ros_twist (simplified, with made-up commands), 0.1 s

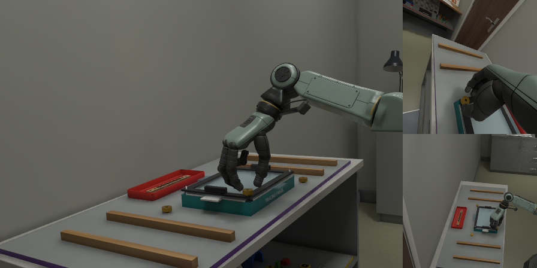R 587 -157 94, 0 -1 -100, 88 47 0, 31, tips 19 31 148, 31 81 149, 8 82 150, -13 48 80. Base. Camera 451 879 370, 22 -96 -15, -97 -22 -6

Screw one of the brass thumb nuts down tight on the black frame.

twist: {linear: {x: -0.001, y: -0.003, z: -0.004}, angular: {x: 0.01, y: -0.01, z: 1.54}}
gripper: {position: 0.031}
thumb: {thumb_x: 0.000, thumb_y: 0.000, thumb_z: 0.000}
index: {index_x: 0.000, index_y: 0.000, index_z: 0.000}
middle: {middle_x: 0.000, middle_y: 0.000, middle_z: 0.000}
ring: {ring_x: 0.000, ring_y: 0.000, ring_z: 0.000}
cmd_vel: {linear: {x: 0.000, y: 0.000}, angular: {z: 0.00}}
